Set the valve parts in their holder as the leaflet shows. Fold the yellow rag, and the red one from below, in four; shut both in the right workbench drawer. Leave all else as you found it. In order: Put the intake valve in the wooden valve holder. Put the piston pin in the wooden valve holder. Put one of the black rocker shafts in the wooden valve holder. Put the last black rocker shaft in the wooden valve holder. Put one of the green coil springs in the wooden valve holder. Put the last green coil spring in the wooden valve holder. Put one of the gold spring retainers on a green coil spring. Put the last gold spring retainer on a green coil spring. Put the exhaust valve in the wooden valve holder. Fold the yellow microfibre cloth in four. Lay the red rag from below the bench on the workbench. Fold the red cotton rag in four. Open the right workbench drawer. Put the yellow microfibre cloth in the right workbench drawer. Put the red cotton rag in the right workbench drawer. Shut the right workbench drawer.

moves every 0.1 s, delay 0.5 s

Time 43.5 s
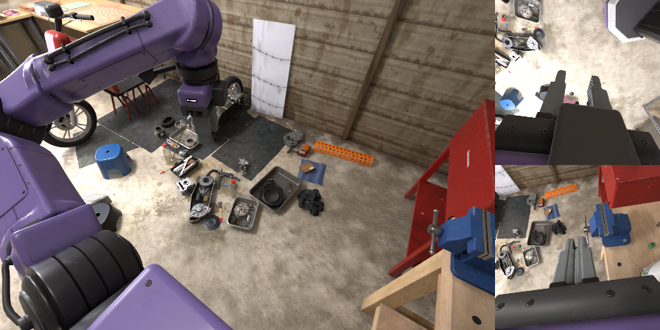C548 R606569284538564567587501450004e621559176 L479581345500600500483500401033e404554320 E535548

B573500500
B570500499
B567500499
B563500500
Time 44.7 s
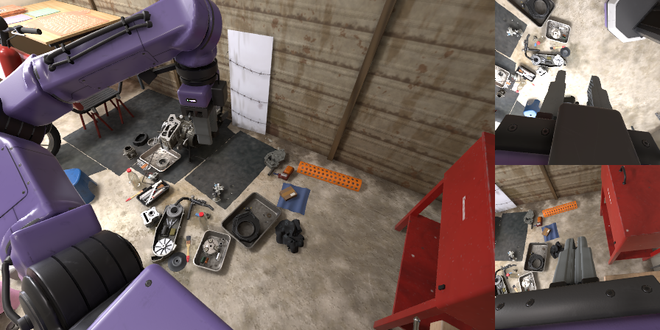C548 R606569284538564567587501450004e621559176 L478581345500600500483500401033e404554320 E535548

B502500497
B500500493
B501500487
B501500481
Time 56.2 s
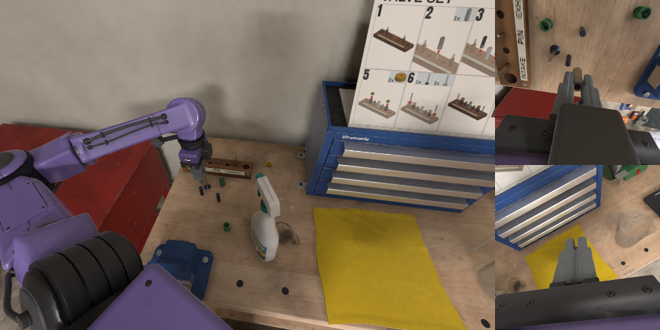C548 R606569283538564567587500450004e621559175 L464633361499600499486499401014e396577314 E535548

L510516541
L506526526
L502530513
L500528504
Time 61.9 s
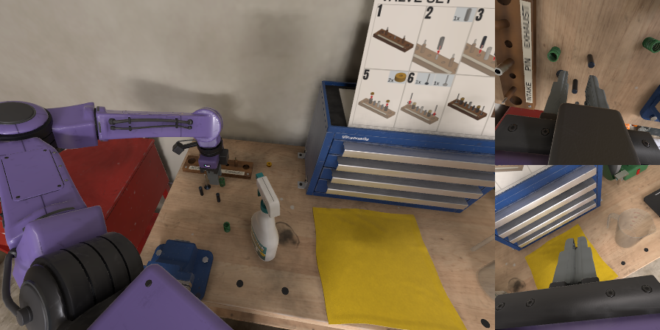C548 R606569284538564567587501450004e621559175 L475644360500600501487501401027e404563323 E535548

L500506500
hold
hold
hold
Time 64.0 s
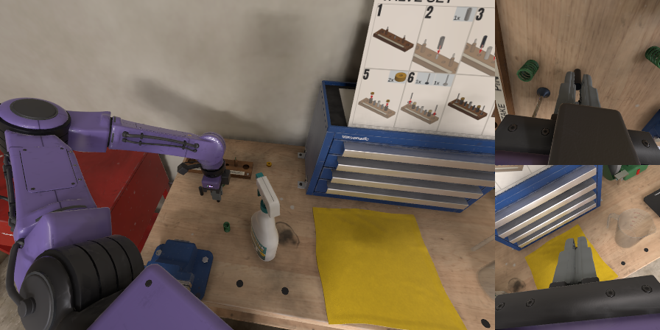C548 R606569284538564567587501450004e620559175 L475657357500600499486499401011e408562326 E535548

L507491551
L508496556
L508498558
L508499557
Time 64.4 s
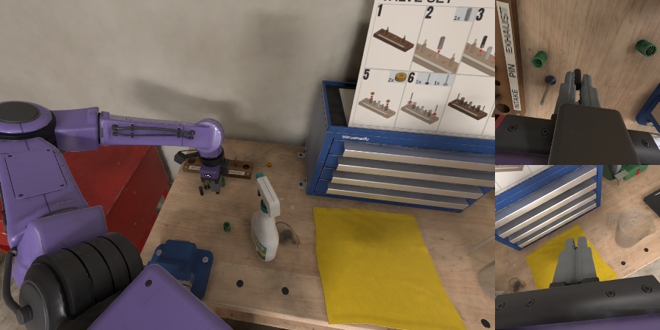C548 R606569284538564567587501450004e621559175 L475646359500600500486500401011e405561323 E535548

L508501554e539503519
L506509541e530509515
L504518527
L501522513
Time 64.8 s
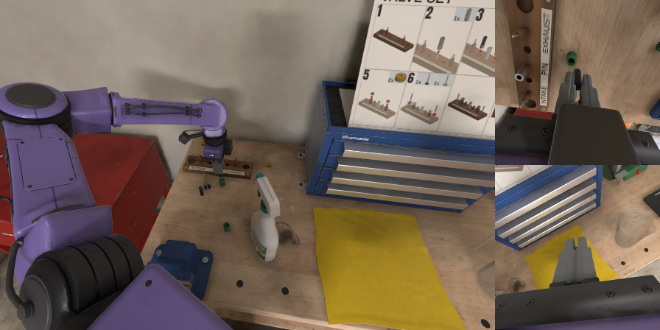C548 R606569283538564567587500450004e621559175 L477641374500600499486499401011e414555328 E535548

L500520506
L499513502
hold
hold
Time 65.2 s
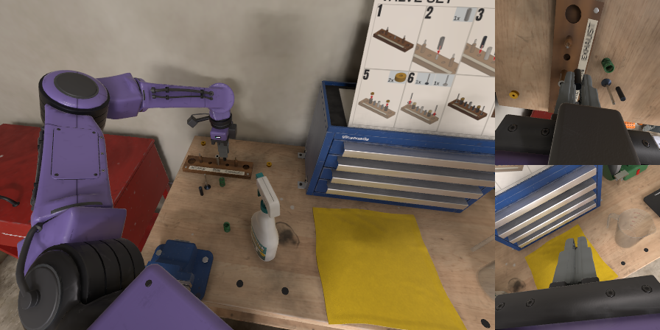C548 R606569283538564567587500450004e620559175 L480642393500600499486499401011e429556336 E535548

hold
hold
hold
L500501499
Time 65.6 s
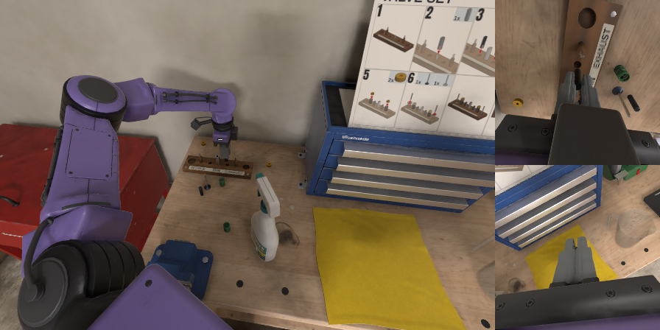C548 R606569283538564567587500450004e621559175 L480648395500600499486499401011e431558337 E535548

L500502499
L501504499
L501505500501499500500
L501506500
L500507500
L500507500
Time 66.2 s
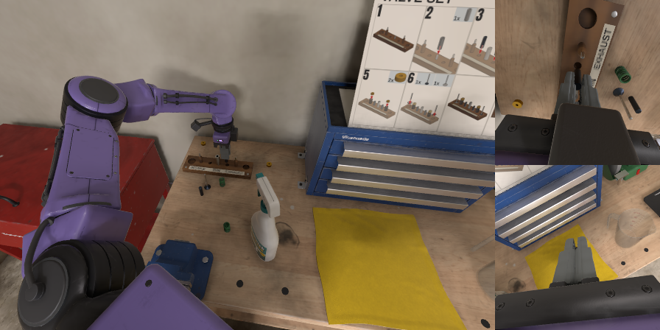C548 R606569284538564567587500450004e621560175 L480649395500600500486500401011e431558337 E535548

L500507500
L500506500
L500506500
L500506500
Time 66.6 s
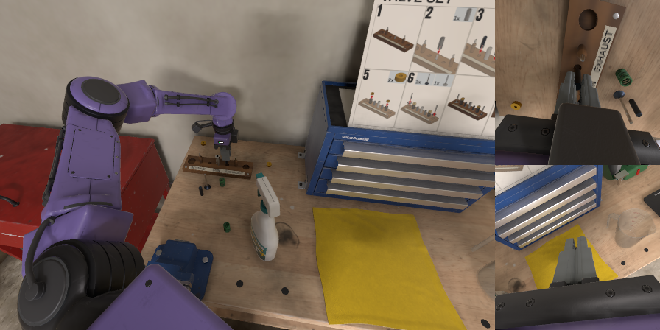C548 R606569283538564567587500450004e621560175 L480651395500600500487500401011e432559337 E535548

L500506500
L500507500
L500506500
L500506500
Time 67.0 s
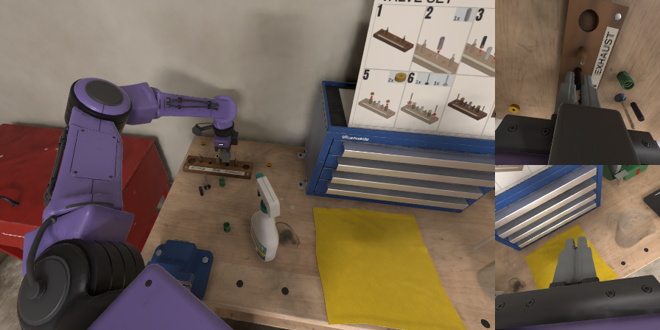C548 R606569283538564567587500450004e621560175 L480653395500600501487501401011e432560337 E535548

L500505500
L500504500
L500503499
hold
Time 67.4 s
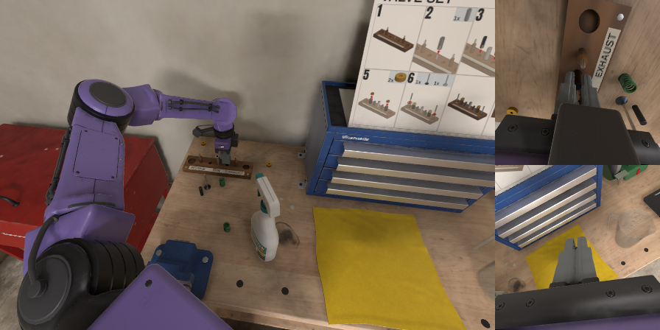C548 R606569283538564567587500450004e621560175 L480656395500600501487501401011e433561338 E535548

hold
L500500500
hold
hold
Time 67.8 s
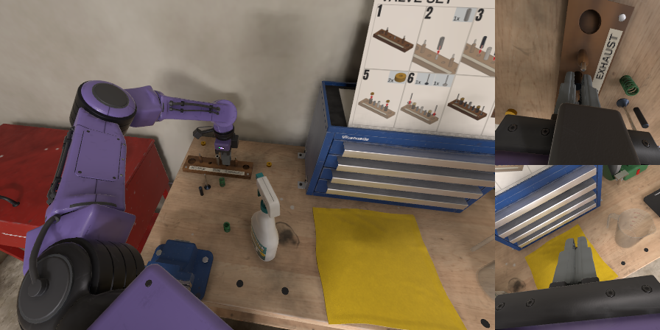C548 R606569284538564567587501450004e621560175 L480656395500600501487501401011e433561338 E535548

hold
hold
hold
L500501500500500500513
hold
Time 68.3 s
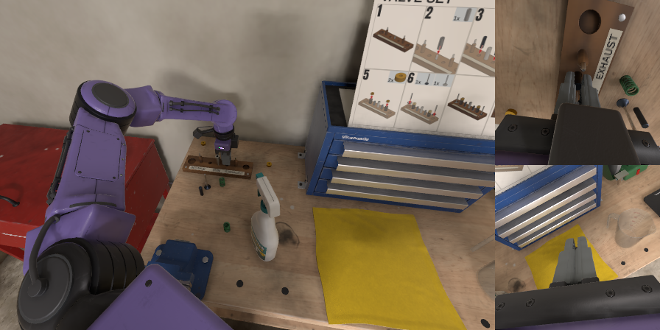C548 R606569284538564567587501450004e621560175 L480656395500600501487501401011e433561338 E535548

hold
hold
L500499499
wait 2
L500500500
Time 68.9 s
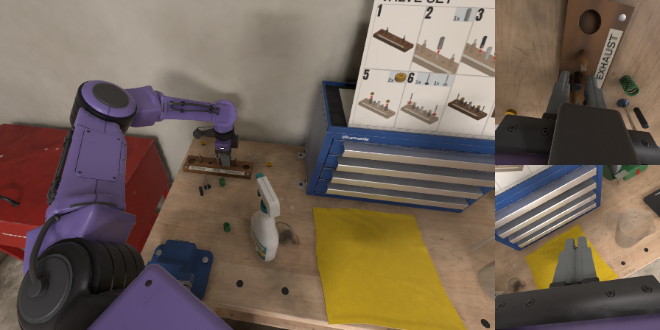C548 R606569284538564567587500450004e621560175 L480657395500600501487501401024e433561338 E535548

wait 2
L500491500
L500480500
L500465500499501500500
L499456499499500500500
L495458494499496500500
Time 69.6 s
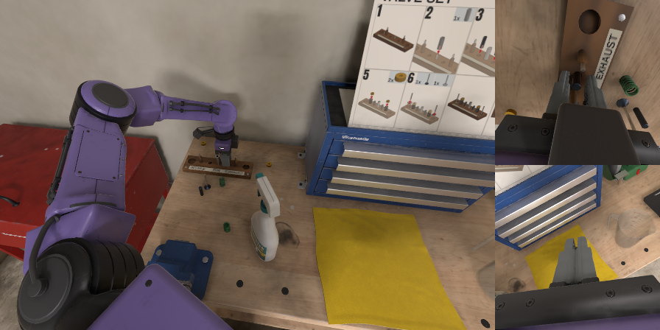C548 R606569284538564567587500450004e621559175 L480657395500600501487501401024e433561338 E535548

L492467488499491500500
L487480482500486500500e475491488
L483490477500482500500e470496486
L481497473500479500500
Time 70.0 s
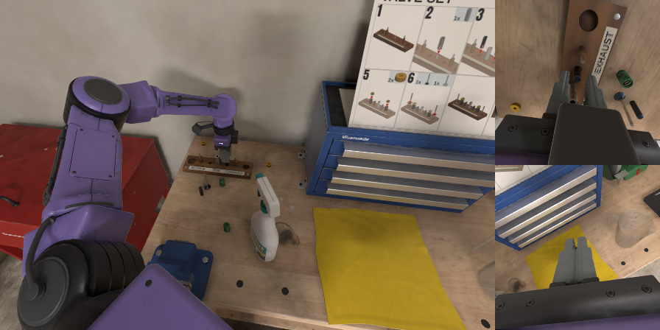C548 R606569284538564567587500450004e621559175 L480647395500600500486500401024e431557337 E535548

L481500472499478500500
L481500471499478500500
L481500471499478500500
L481500471499478500500
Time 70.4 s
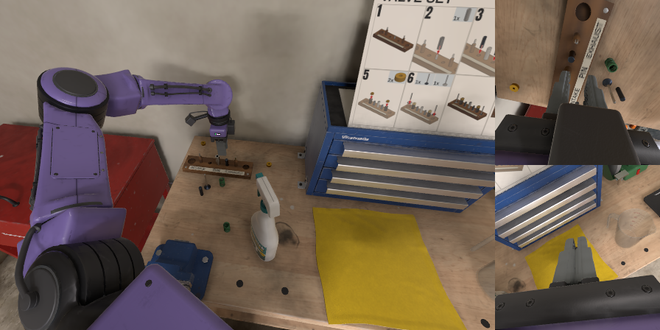C548 R606569284538564567587501450004e620560175 L477639390500600500500500400024e423553333 E535548

L481501472499478501500e467517480
L480501471499478501500e467525479
L481501471499479501500e463550476
L484504473499480500500e466581473
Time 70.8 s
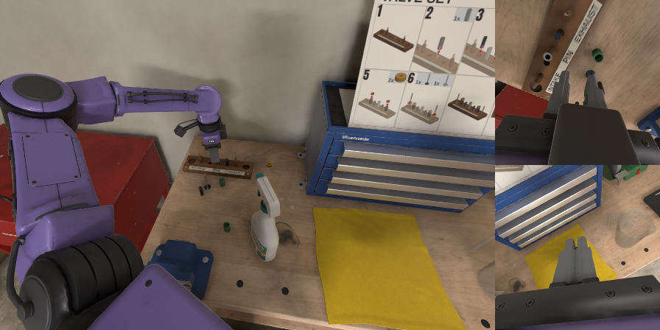C548 R606569284538564567587501450004e621560175 L471638381501600500524500403024e413554327 E535548

L487507476500481500500e477593473
L489518483500485500500e487567478
L491530489500491501500e494528487
L494540493e498497498
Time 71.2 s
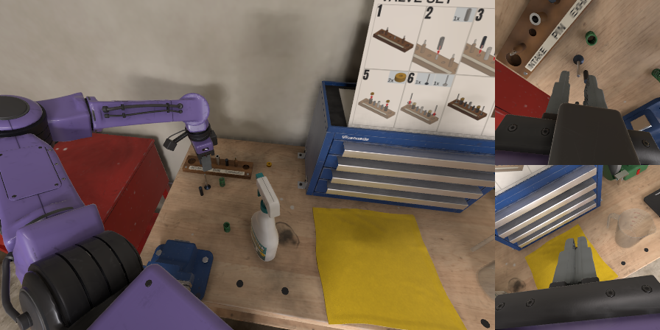C548 R606569284538564567587501450004e621559175 L465639373500600500545500411024e405558322 E535548

L497542497e501479506
L499536499e504472511
L499528500e506473512
L500517500
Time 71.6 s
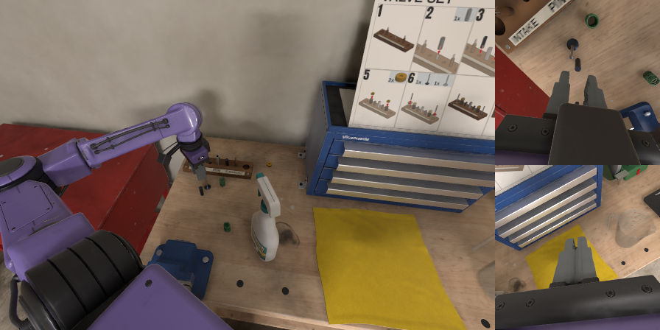C548 R606569284538564567587500450004e621559175 L461642366501600500562499421024e396584313 E535548

hold
hold
L500501500
hold
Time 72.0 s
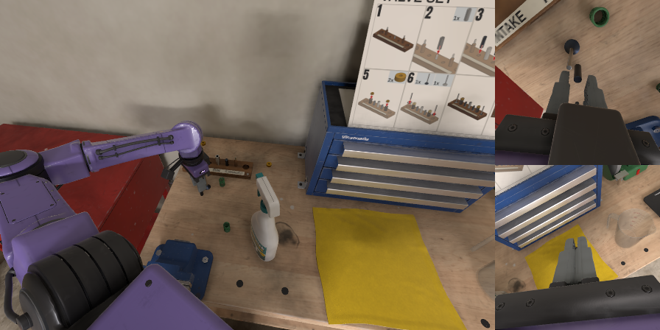C548 R606569284538564567587500450004e621559175 L460655364500600499563500423024e395580314 E535548

hold
hold
L500500500500500500495
hold
L500499500501499501495
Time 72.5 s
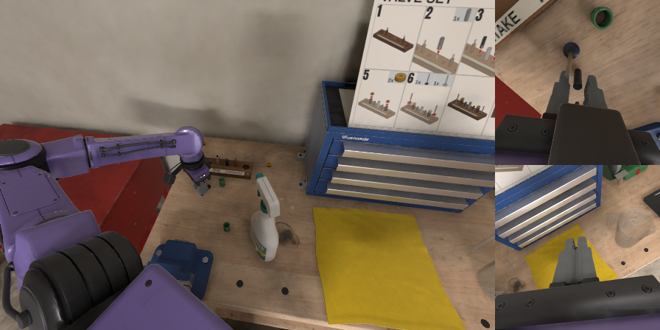C548 R606569284538564567587501450004e621560175 L460658364500600500563499423024e397575316 E535548

hold
L500500500501500500496
L500500500500500500500
L500500500500500500497
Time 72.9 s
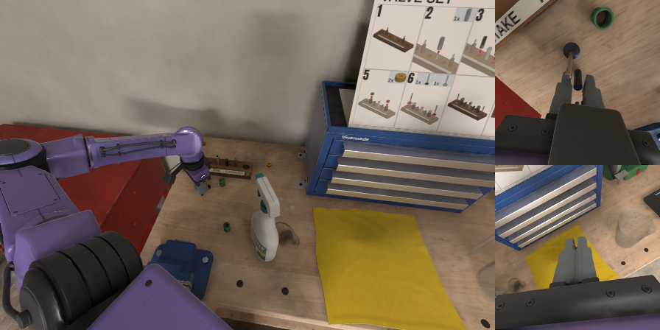C548 R606569283538564567587500450004e621560175 L460658364500600500563499423019e397575316 E535548

hold
L500500500500500500497
L500500500500500500497
L500495500
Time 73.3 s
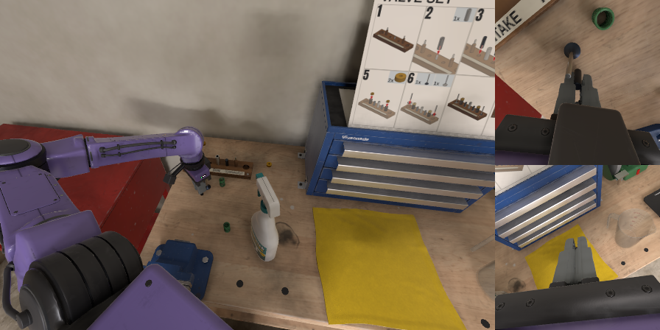C548 R606569284538564567587501450004e621560175 L460658364500600501564501423011e397575316 E535548

L500487500500500500497
L500474500
L500460500
L500451500499500500500
L500447500
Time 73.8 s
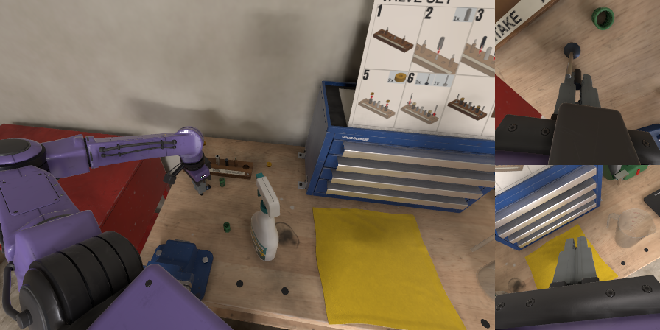C548 R606569284538564567587501450004e621560175 L460658364500600500564501423011e397576316 E535548

L500452503499503500500
L500462509500507500500
L501475516500512500500
L502487523500517500500
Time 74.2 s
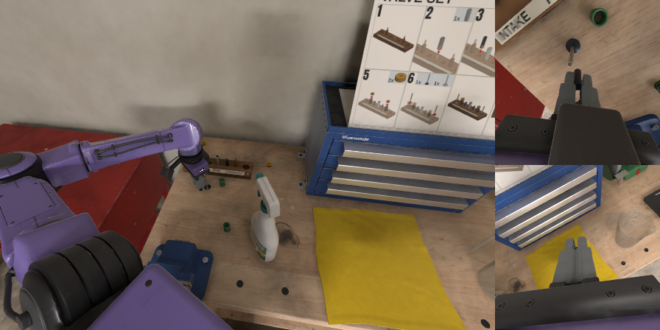C548 R606569284538564567587500450004e621560175 L460647364500600500564500423011e395582312 E535548

L503495527500519500500
L504499529500520500500
L504500529500521500500e518467517
L504500529500521500500e521470517
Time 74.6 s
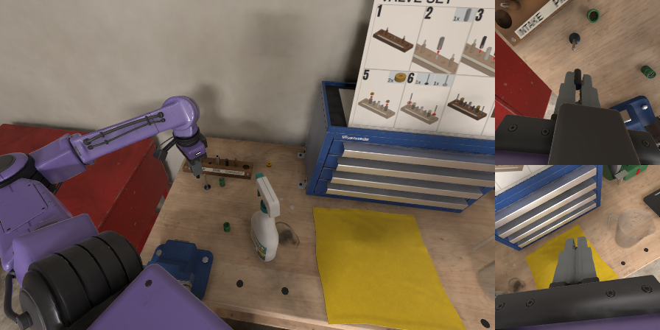C548 R606569284538564567587501450004e621560175 L460633367500600500559500419011e395580313 E535548

L503500529500521500500
L503500529501521500500
L503500530501521500500
L504500529501521499500
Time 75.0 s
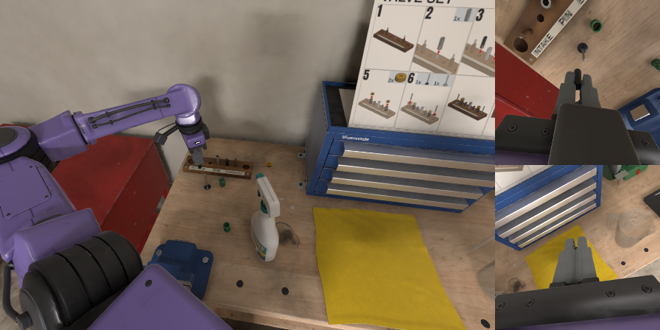C548 R606569283538564567587500450004e621560175 L461632376500600499539499408011e400567319 E535548

L504501529500521499500
L504502528500521499500
L503510524501518500500
L502521518501513500500
